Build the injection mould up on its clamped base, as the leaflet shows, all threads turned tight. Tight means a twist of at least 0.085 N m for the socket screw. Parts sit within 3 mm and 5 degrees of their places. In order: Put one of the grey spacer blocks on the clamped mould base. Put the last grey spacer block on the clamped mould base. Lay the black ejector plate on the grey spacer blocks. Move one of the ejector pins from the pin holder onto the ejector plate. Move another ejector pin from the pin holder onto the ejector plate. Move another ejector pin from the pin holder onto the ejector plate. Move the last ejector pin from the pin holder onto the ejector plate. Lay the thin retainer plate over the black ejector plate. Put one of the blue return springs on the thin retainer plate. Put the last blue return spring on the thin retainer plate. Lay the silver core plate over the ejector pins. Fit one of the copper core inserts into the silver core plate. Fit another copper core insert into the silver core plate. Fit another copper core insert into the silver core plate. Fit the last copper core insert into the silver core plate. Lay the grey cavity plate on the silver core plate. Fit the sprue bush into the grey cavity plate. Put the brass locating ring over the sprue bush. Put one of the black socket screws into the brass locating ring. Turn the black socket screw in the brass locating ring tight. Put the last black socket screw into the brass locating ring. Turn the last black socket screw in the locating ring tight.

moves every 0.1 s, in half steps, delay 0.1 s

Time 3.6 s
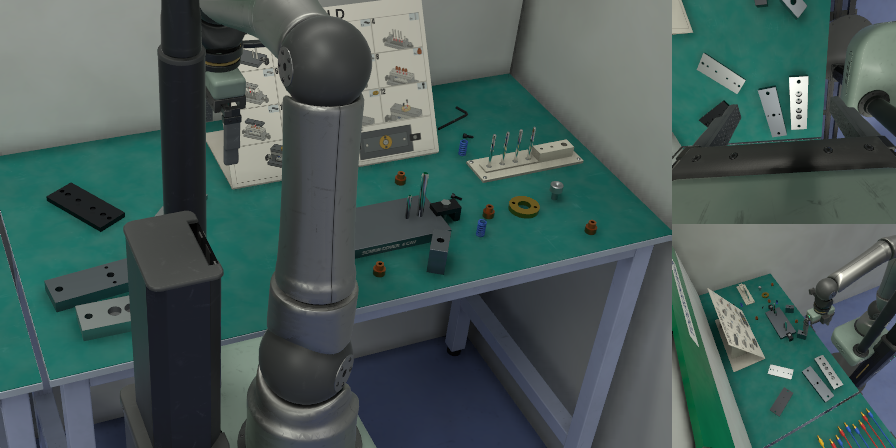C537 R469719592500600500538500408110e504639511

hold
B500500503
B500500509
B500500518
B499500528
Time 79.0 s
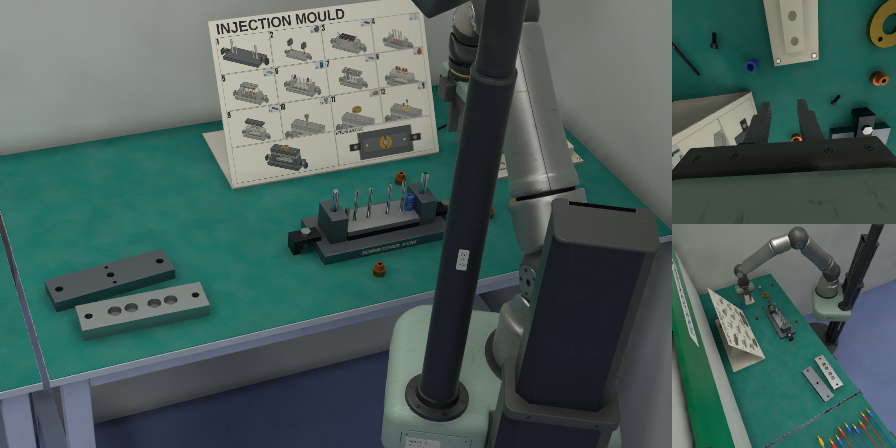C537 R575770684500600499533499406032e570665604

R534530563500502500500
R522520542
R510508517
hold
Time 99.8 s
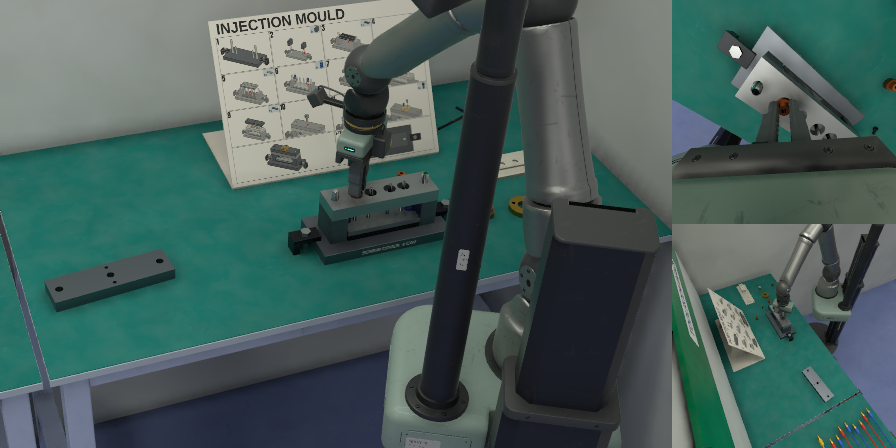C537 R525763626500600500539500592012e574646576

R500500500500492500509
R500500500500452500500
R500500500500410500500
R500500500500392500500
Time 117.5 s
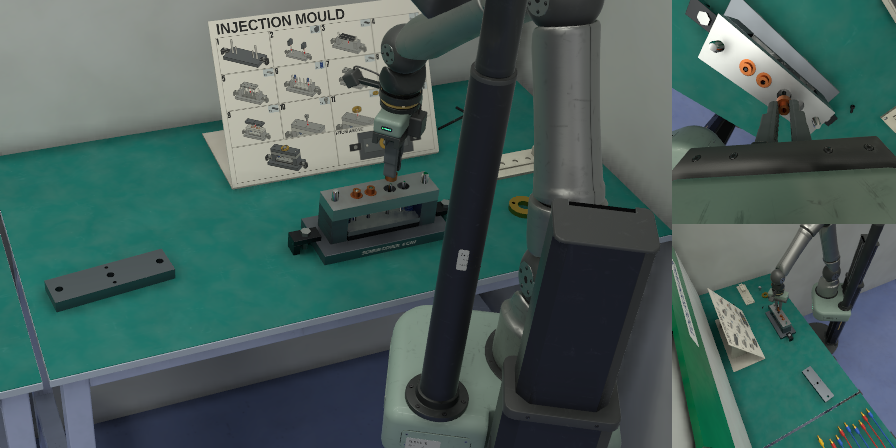C537 R540756631501600500538500592013e581644572

R500500500
R500502500
R500508500
R500514500
R500518500
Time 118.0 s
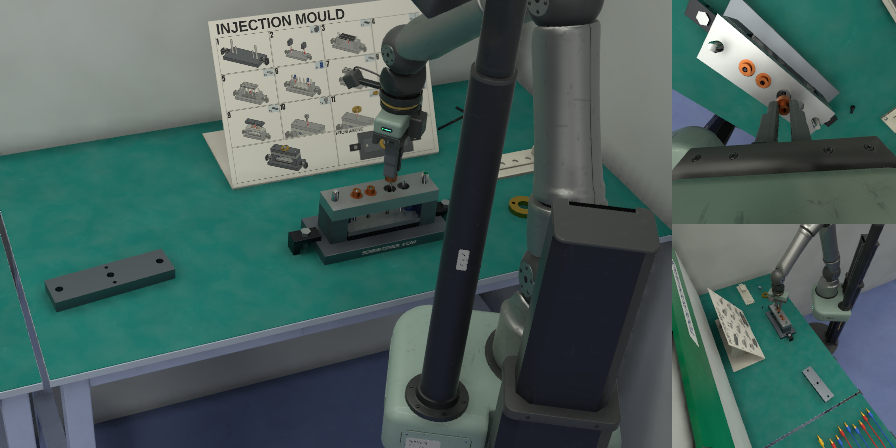C537 R540757631500600500538500592013e581644572

R500522500
R500522500
R500520500
R500512500
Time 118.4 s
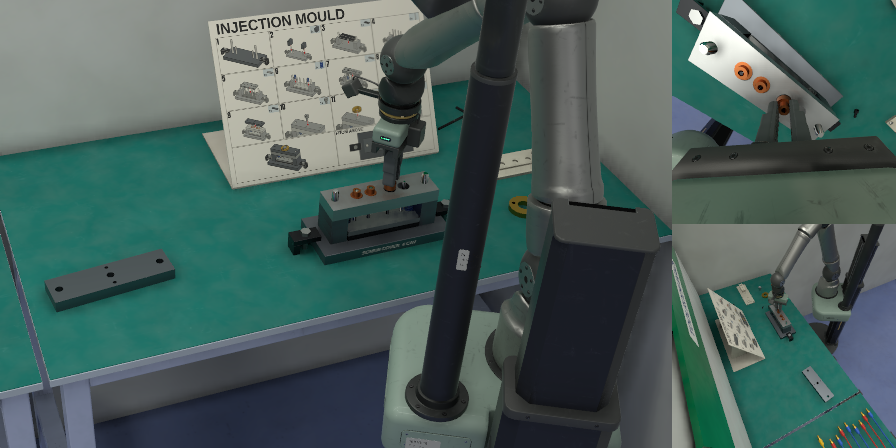C537 R540762632501600500538500592013e580645575

hold
hold
R500500500500544500500
R500496500500586500500
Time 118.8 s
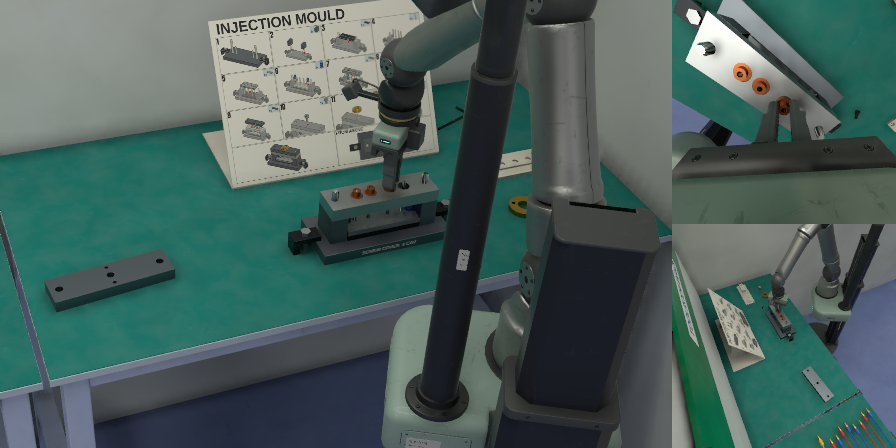C537 R540762631500600500542500591013e580645576

R500494500500602500500
R500496500500596502500
R500502500500562502500
R500508500500522500500
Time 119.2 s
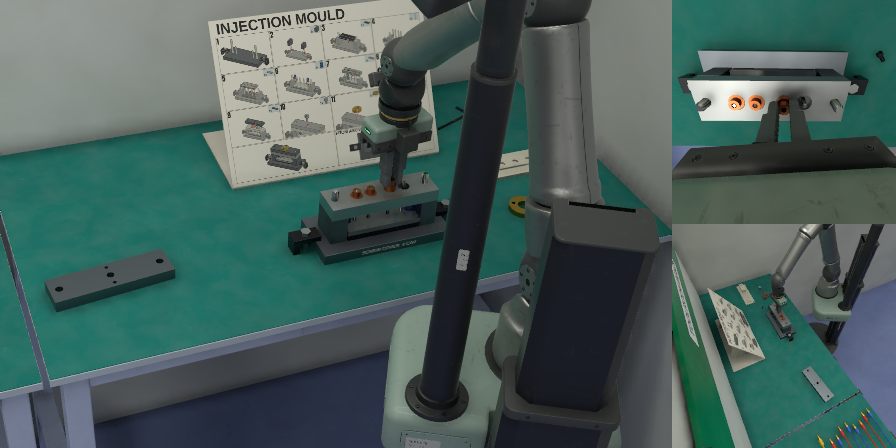C537 R540762631500600500591500542012e578645574

hold
R500502500
hold
hold
R500500500500500500509
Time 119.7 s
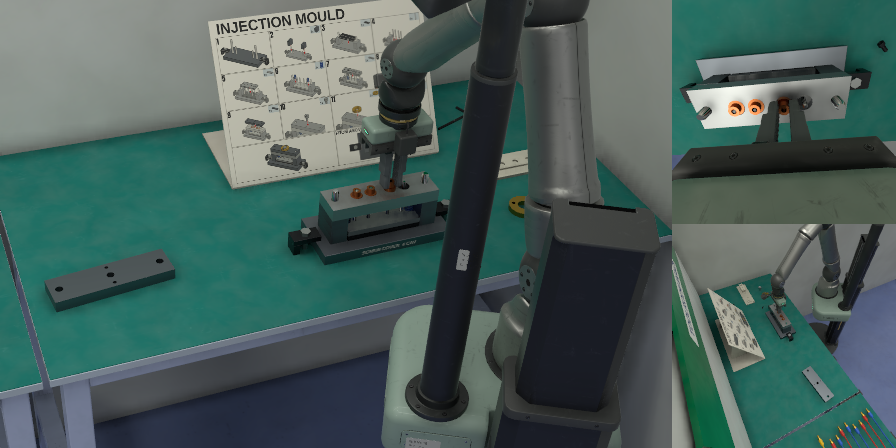C537 R540763631500600500592500538012e577645574

hold
hold
R500500500500492500509
R500500500500452500500
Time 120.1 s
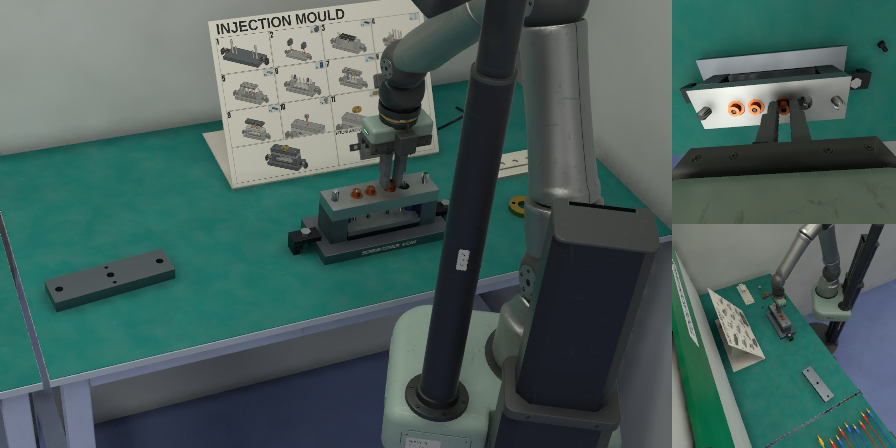C537 R540763631500600500592500538013e577645574

R500500500500410500500
R500500500500392500509
R500500500500396500509
R500500500500434500500
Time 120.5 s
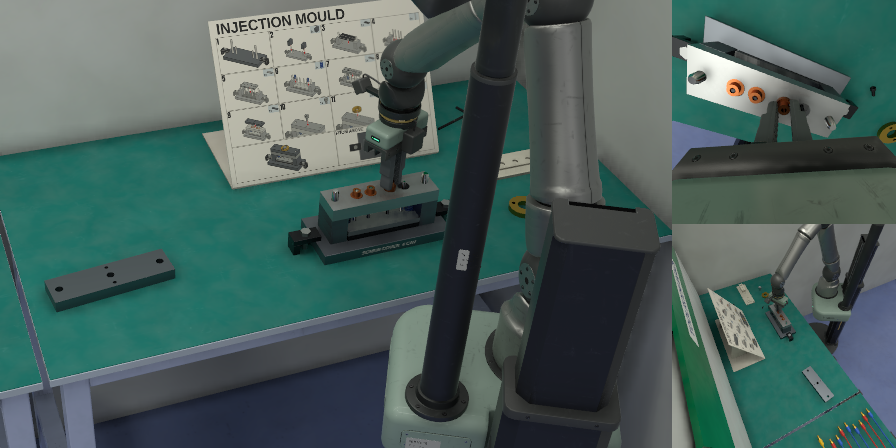C537 R540763631500600500558500582014e579645576

R500500500500476500500
R500500500500496500497
R500500500500500500496
R500500500500502500509
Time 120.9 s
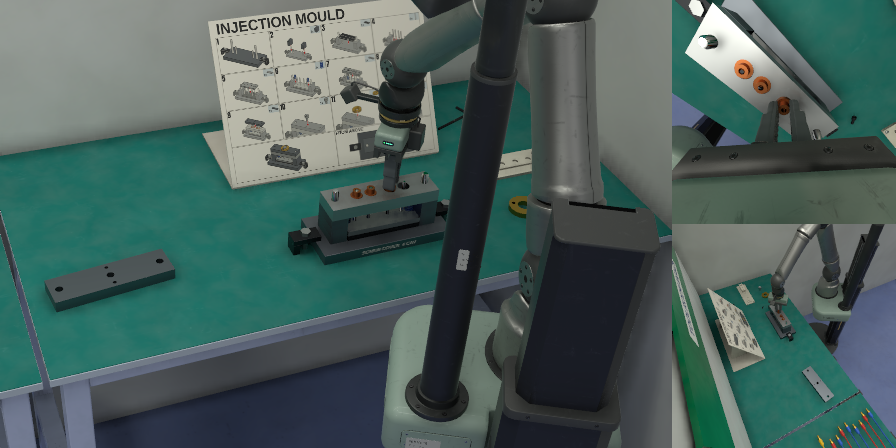C537 R540763632500600500531500595013e580645576

hold
hold
R500500500500500500490
hold
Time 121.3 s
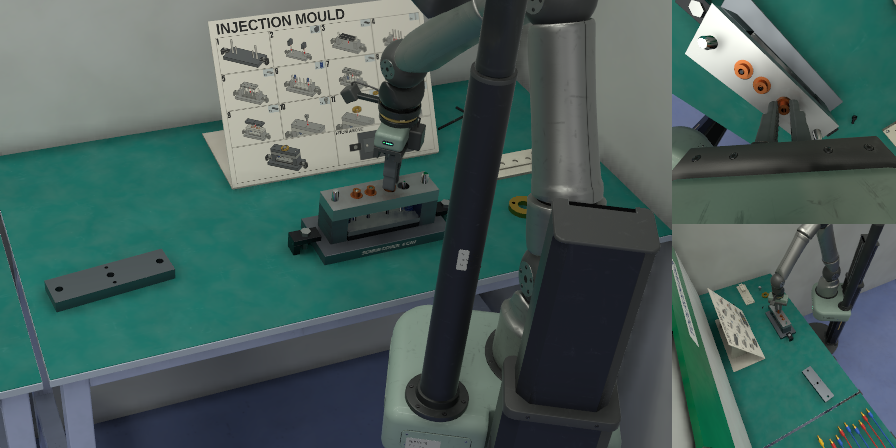C537 R540763632500600500532500595013e580645576

hold
hold
R500494500
R500490500500494500500
R500488500500464500500
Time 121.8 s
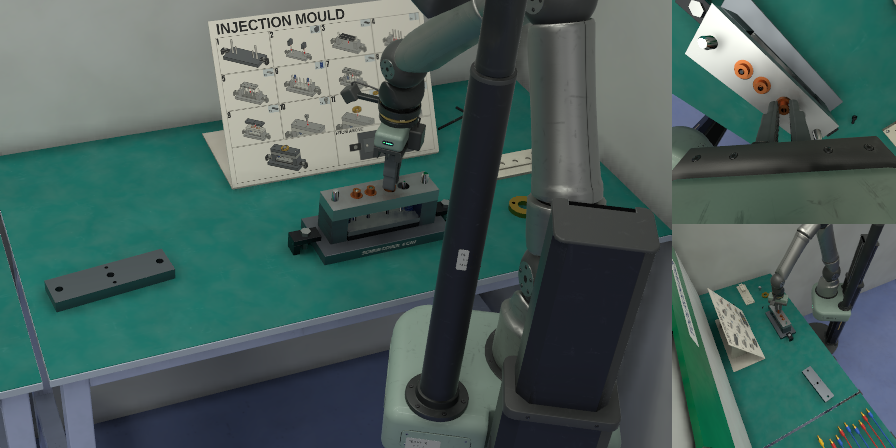C537 R540763632500600500531500595012e580645576

R500492500500438500500
R500512500500454500500
R500532500
R500540500500498500500
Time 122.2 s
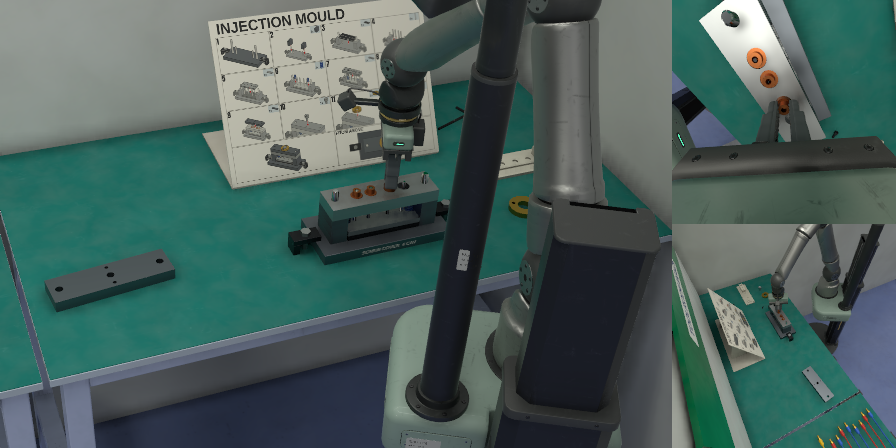C537 R540763632500600500500500600012e582645577

R500538500
R500518500
R500500500
R500496500
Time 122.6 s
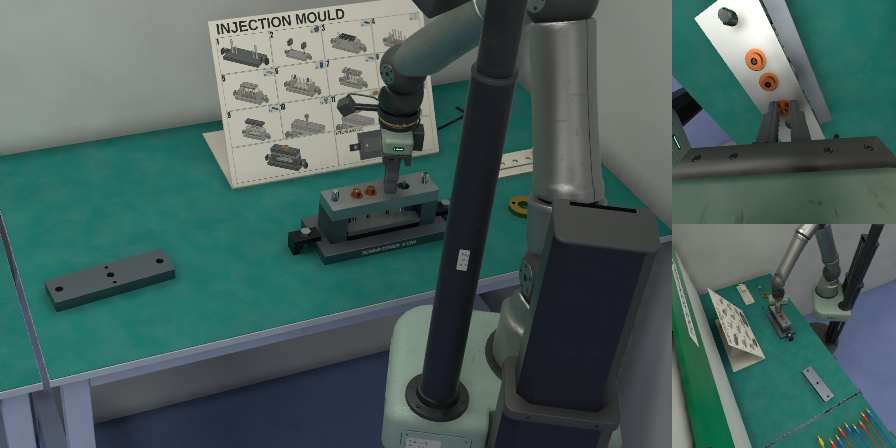C537 R540765632500600500500500600012e581646579

hold
hold
R500496500500500500510
R500496500500500500509
hold
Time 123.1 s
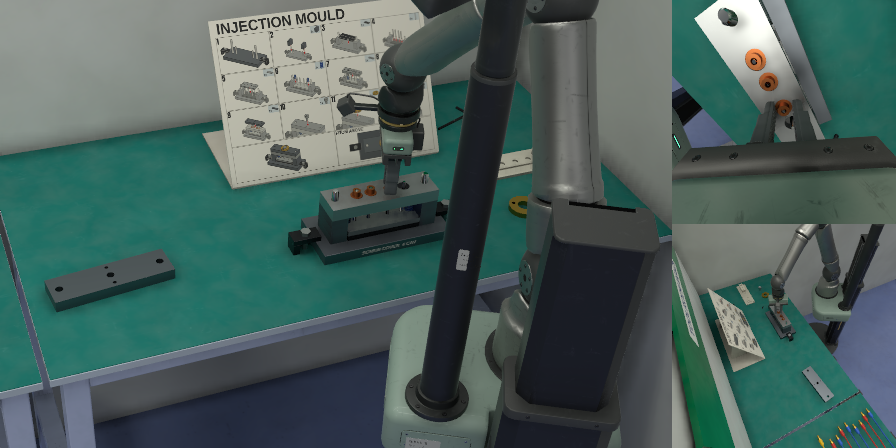C537 R540765632500600500499500600022e581646578

hold
R502482500
R506448499
R534440501500504500500
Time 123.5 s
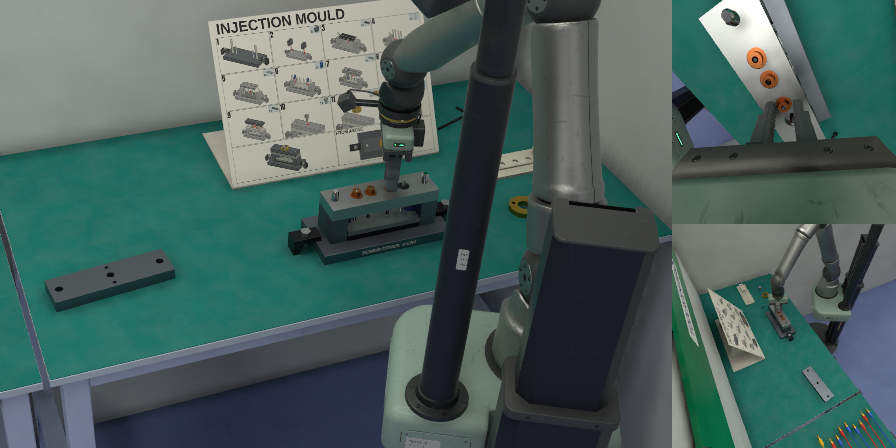C537 R540761632500600500500500600021e582645577

R583466505500508500500
R617498510500512500509
R627522509500512500500
R627534507500512500500
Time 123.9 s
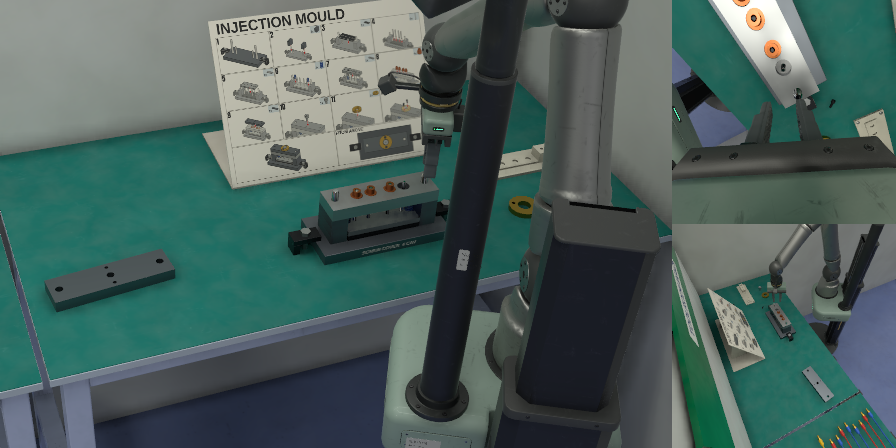C537 R559756633500600500506500600030e587642568

R627538509500512500500
R627538509500512498500
R625538509500512498500
R627536507500512500500
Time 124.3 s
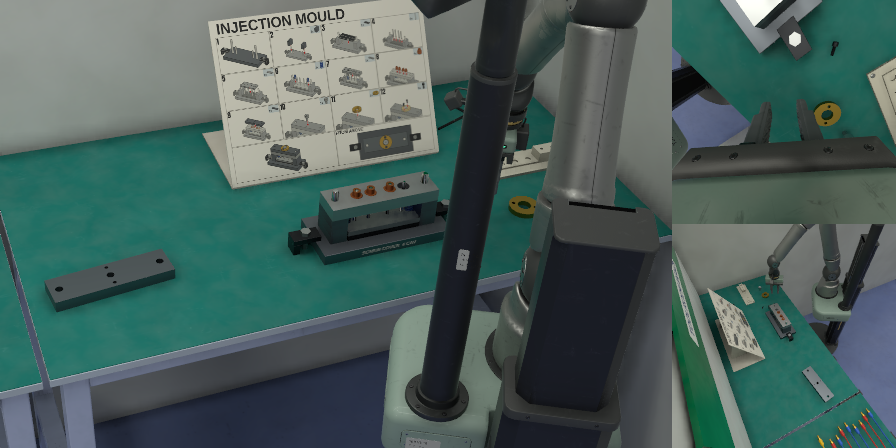C537 R587764635500600500515500599030e594642570

R627536507500512500500
R627538509500512498500
R625538509500512498500
R615534508500510500500
